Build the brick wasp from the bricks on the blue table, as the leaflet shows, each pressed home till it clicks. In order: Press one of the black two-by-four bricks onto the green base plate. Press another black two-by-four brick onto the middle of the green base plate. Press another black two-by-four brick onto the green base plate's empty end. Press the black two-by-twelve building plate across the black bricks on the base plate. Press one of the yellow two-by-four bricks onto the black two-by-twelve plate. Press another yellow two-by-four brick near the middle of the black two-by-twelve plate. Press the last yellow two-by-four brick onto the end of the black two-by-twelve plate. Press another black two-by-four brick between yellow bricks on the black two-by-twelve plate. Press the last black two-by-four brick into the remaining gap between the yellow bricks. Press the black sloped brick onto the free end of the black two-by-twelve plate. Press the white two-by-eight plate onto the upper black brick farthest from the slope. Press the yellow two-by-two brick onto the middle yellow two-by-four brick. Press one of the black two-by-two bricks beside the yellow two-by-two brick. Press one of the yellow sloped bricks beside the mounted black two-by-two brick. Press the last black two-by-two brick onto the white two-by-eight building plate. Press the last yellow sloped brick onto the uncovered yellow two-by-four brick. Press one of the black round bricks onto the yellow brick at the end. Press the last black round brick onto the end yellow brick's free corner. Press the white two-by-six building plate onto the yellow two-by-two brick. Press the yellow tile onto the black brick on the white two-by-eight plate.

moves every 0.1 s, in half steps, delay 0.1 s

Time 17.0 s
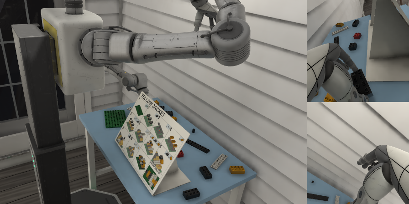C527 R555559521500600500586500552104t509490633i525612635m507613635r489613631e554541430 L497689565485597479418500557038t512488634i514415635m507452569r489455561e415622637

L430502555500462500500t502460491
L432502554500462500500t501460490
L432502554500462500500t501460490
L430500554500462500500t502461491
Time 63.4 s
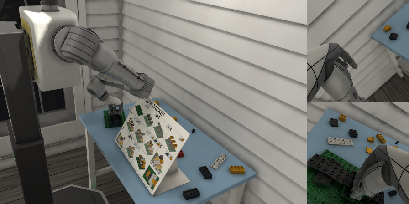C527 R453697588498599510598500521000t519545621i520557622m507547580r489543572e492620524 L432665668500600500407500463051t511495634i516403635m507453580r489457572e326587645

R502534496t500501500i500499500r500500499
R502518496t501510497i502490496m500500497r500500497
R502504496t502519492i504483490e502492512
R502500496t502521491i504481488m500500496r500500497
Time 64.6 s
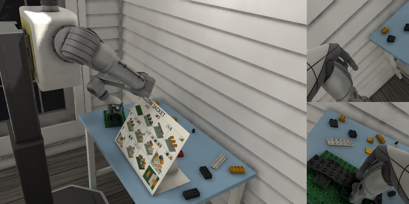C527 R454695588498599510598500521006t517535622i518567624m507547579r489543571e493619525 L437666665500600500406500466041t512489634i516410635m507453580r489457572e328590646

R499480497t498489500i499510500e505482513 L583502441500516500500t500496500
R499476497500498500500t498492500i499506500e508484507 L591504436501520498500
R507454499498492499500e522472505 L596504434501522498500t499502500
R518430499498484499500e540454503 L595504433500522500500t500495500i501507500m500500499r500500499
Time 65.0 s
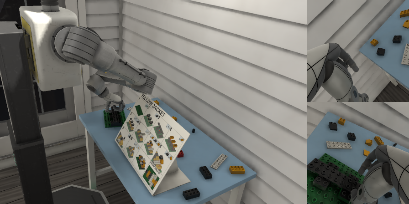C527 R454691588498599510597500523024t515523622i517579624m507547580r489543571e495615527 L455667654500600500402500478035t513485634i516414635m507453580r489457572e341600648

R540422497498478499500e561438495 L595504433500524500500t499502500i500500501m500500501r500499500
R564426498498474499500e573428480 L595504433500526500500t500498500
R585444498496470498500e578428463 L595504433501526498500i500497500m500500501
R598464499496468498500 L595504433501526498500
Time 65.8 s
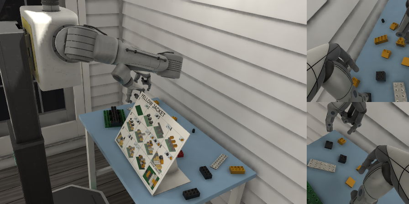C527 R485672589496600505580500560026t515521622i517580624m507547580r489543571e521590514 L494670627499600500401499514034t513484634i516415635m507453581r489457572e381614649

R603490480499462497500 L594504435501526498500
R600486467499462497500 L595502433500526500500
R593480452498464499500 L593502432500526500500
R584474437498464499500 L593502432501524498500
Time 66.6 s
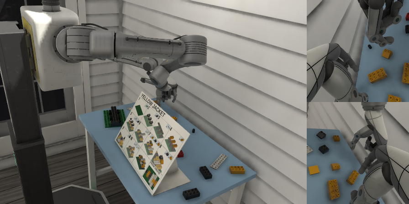C527 R521664569499600501540499592026t515521622i517580624m507547580r489543571e537563482 L533673600499600500412499548034t513484634i516415635m507453581r489457571e424613636

R536484424498478499500 L529550451499514497500
R528496436498482499500 L510562476499510497500
R521512455498488499500 L499560493501506498500
R511522472498492499500 L496546498500504500500
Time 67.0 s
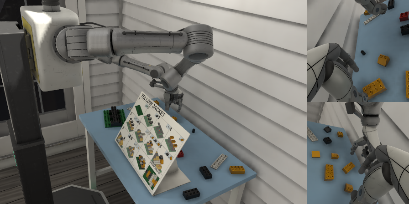C527 R529662554500600501526499596026t515521622i517580624m507547580r489543571e538552470 L539683591500600500417500556034t513484634i516415635m507453581r489457571e435615626

R503518486 L497526501
L497510501
hold
L496498500
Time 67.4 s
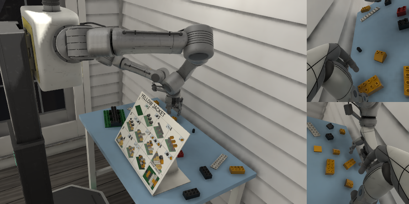C527 R530665551500600500524500597026t515521622i517580624m507547580r489543571e538552468 L539689591500600500418500557034t513484634i516415635m507453581r489457571e436617623

hold
hold
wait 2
R495500502
L496496500
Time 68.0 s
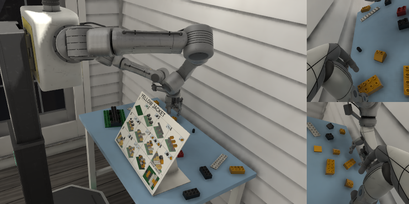C527 R530665552500600500524500597026t515521622i517580624m507547580r489543571e538552468 L539689591500600500418500557034t513484634i516415635m507453581r489457571e436617623

hold
R496498500
hold
hold
L498516499t501498500i500503500
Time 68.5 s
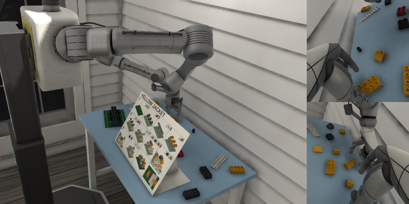C527 R530665552500600500524500597026t515521622i517580624m507547580r489543571e538552468 L539688591500600500418500557034t513484634i516415635m507453581r489457571e435617623

L498532499t501496500i500505500
L496542498
L498542499t501497500i500505500
L496536498t501497500i500504500
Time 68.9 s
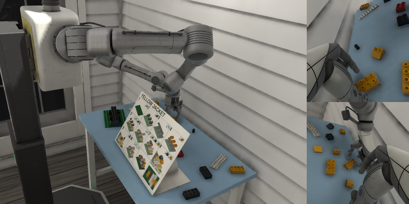C527 R530665552500600500524500597026t515521622i517580624m507547580r489543571e538552468 L539694591500600500418500557029t513481634i516419635m507453581r489457571e436619621

L496524500i500504500
L496510498t501497500i500504500
L498502499t501496500i500504500
Li500504500
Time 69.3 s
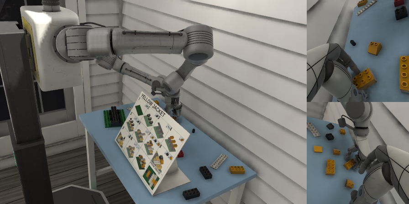C527 R530665552500600500524500597026t515521622i517580624m507547580r489543571e538552468 L539700591500600500418500557023t514478634i517423635m507453581r489457571e437621617

Lt501496500i500504500
Lt501497500i500504500
L496494500t501497500i500504500
L496478500500502500500t499500500i500501500
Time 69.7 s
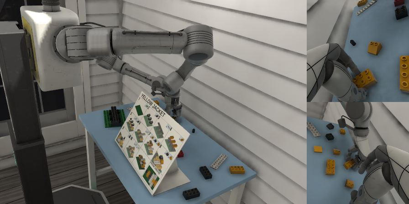C527 R530665552500600500524500597026t515521622i517580624m507547580r489543571e538552468 L539700591500600500418500557017t515474634i517428635m507453581r489457571e437621617

L491460501t501486497i502514496m500500498r500499498e496484524
L471452503501506498500t503472491i504527489m500500496r500500497e478484543
L442456509500512500500t504463486i506535484r500500497
L417466513500518500500t504464486i506533485m500500496r500500497
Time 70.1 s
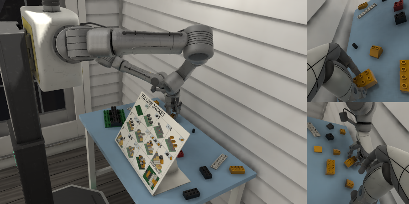C527 R530665552500600500524500597026t515521622i517580624m507547580r489543571e538552468 L537694591500600500419500558014t515472634i517430635m507453579r489456570e434619623

L401474515498522499500t504463486i507534485m500500497r500500497
L394484517497524501500t504464486m500500497r500500497
L392490516499526502500t504464485i507534484m500500497r500500497
L393492514499528502500t504464485m500500497r500499497
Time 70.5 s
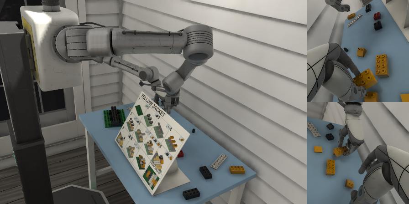C527 R530665552500600500524500597026t515521622i517580624m507547580r489543571e538552468 L519688595501600500428501569014t515472634i516431635m507453574r489457566e419617636

L391492514499530502500t504464486m500500497r500499497
L392492516499530502500t504465486i507535484m500500497r500499497
L392494516499530502500t504464486m500500497r500499498
L392492516499530502500t503464486m500499498
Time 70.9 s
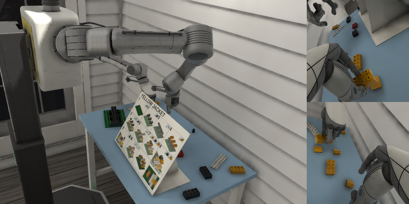C527 R530665552500600500524500597026t515521622i517580624m507547580r489543571e538552468 L497687598501600501443500582013t515471634i516430635m507453571r489455562e404613646

L393492514499530502500t503464486m500499498r500498499
L393492514498528504500t503464486m500499499
L393494514498526504500t503464486
L397494514499524502500t503464486
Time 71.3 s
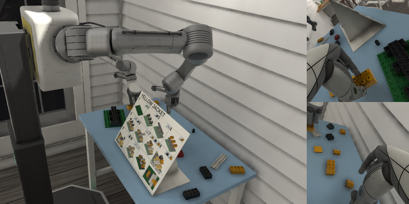C527 R530665552500600500524500597026t515521622i517580624m507547580r489543571e538552468 L476685601501600500460500592014t515471634i516430635m507452568r489453560e390607653

L403496514499522502500t503464486
L415502513499518502500t503464486
L429508510499512502500t503464486
L453518504499508502500t503464486
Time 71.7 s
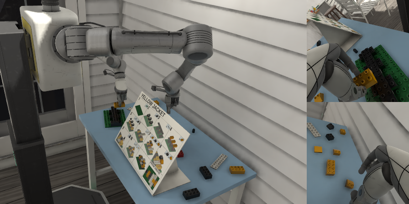C527 R530665552500600500524500597026t515521622i517580624m507547580r489543571e538552469 L456685604501600500475500597014t515471634i516430635m507452568r489453560e377601656

L476524501t503464486
L492520499t503464486
L496508498500502500500t503464486
L498500499t503464486
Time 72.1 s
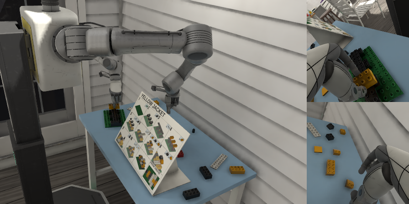C527 R530665552500600500524500597026t515521622i517580624m507547580r489543571e538552469 L450689605500600500478500598014t515471634i516430635m507452568r489453560e373601656

Lt503464486
Lt503464486
Lt503464486
Lt502464486
Lt502464486
Lt502464486
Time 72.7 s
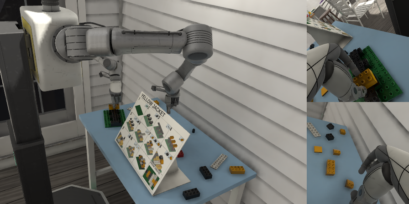C527 R530665552500600500524500597026t515521622i517580624m507547580r489543571e538552469 L450689605500600500479500598014t515471634i516430635m507452568r489453560e373601656

L502498496t502464486
Lt502464486
Lt502464486
Lt502464486
Lt502464486
L499500497t502464486
L499504497501500503500t502464486e513500501
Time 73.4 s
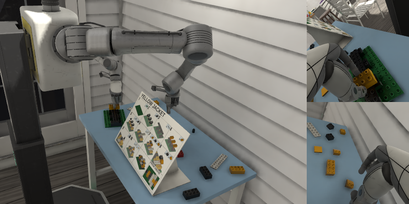C527 R530665552500600500524500597026t515521622i517580624m507547580r489543571e538552469 L450689605500600500479500598014t515471634i516430635m507452568r489453560e373601656

L497506497t502464486
L499506497501500503500t502464486
L497506497t502464486
L499506497t502464486
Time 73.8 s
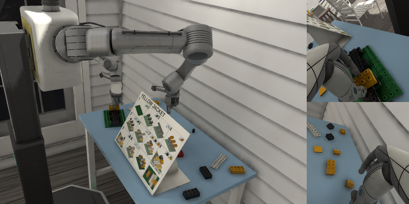C527 R530665552500600500524500597026t515521622i517580624m507547580r489543571e538552469 L450691604499600500479500598014t515471634i516430635m507452568r489453560e375601656

Lt502464486
L498502499t501464486
L497500501t501464486
L496500498t501464486
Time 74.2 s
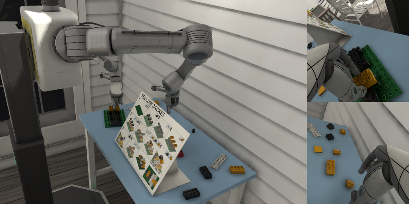C527 R530665552500600500524500597026t515521622i517580624m507547580r489543571e538552469 L450691604499600500479500598014t515471634i516430635m507452568r489453560e375602656

L496502498t501464486
L499506497t501464486
L499512497t501464486
L499518497t501464486
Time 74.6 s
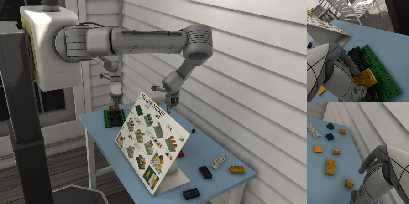C527 R530665552500600500524500597026t515521622i517580624m507547580r489543571e538552469 L450692604499600500479500598014t515471634i516430635m507452568r489453560e375602656

L499520497t501464485
L498516499t504464485
L498512499t504464486
L498508499t504464486
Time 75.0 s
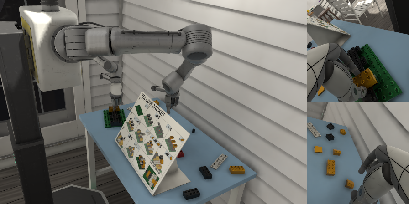C527 R529665552500600500524500597026t515521622i517580624m507547580r489543571e538552469 L450693604499600500479499598014t515472633i516431635m507452568r489453560e375603655

L498504499t504464486
Lt504464486
Lt504464486
Lt504464486
Lt504464486
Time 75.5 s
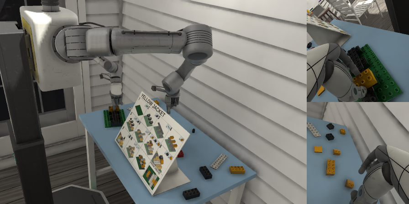C527 R530665552500600500524500597026t515521622i517580624m507547580r489543571e538552469 L450692604499600500479499598014t515472633i516431635m507452568r489453560e375603656

L498504499t502481495i503518494
L498500499t500501500i500501500
L499498497i500499500
L499496497
L499484497t500500499
L501466498i500499500
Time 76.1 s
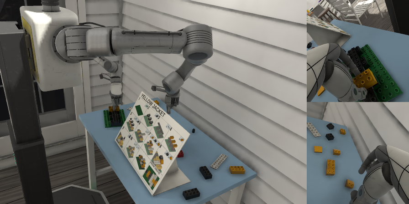C527 R530665552500600500524500597026t515521622i517580624m507547580r489543571e538552469 L450692604498600500479500598018t515474634i516429635m507452568r489453560e375602656

L514454493502498496500t499504500i500496500m500500501
L538454481502498490500t499507500i500491500m500501506r500502505
L566464471502498486500t498509501i500488501r500503507
L587480462503498482500t498509501i500488501m499500507r500503507
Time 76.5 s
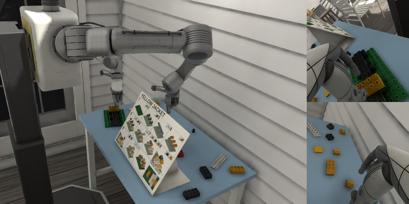C527 R530665552500600500524500597026t515521622i517580624m507547580r489543571e538552469 L453685603502600501478499598023t514477633i516424635m507452570r489454561e375600657

L595494457505496478500t498510500i500488500m499500506r500501506
L597502453506496474500t498510500i500489500m500500505
L597504453507496473500t498511500i500489500m500500503
L594506454507496473500t498510500i500490500m500500502r500500501
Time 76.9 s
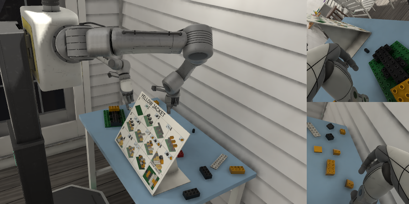C527 R530665552500600500524500597026t515521622i517580624m507547580r489543571e538552469 L473682595515599504476500597043t512489634i516408636m507453578r489456570e386607653

L596508455507496473500
L596510455507496473500
L596508455507496473500
L591508457508496475500
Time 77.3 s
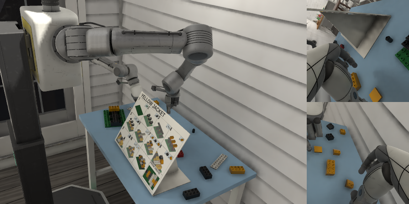C527 R530665552500600500524500597026t515521622i517580624m507547580r489543571e538552469 L494684586532594509473500596057t510499634i516399636m507453580r489456571e396618644

L583508461507496479500
L572508467505496483500
L556512475503498488500
L535520484503500493500
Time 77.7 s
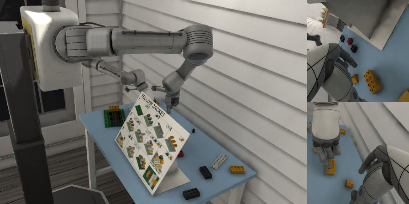C527 R530665552500600500524500597026t515521622i517580624m507547580r489543571e538552469 L512686579545588514471500596057t510499634i516399636m507453580r489456571e406627634

L514520493
L503512497
L498504499
hold
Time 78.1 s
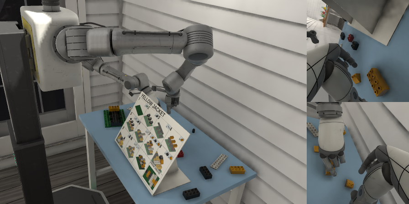C527 R530665552500600500524500597026t515521622i517580624m507547580r489543571e538552468 L517689577547587515471500596057t510499634i516399636m507453580r489456571e410629630

hold
hold
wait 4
L496516500t500497500i500502500
L496532500t501495500i500504500
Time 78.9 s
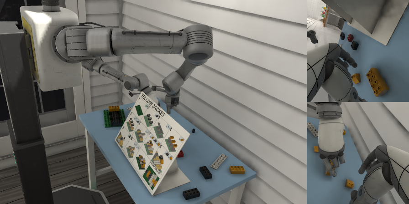C527 R530665552500600500524500597026t515521622i517580624m507547580r489543571e538552468 L517689577547587515471500596057t510499634i516399636m507453580r489456571e410629630

L496542500
L500540500t501495500i500504500
L498534499t501495500i500504500
L498524499t501495500i500504500
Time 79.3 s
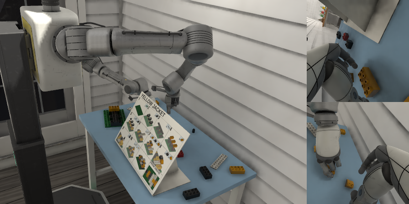C527 R530665552500600500524500597026t515521622i517580624m507547580r489543571e538552468 L517697577547587515471500596050t511494634i516403636m507453580r489456571e410631628

Lt501496500i500504500
L497502501t501496500i500504500
Lt501496500i500504500
Lt501496500i500504500
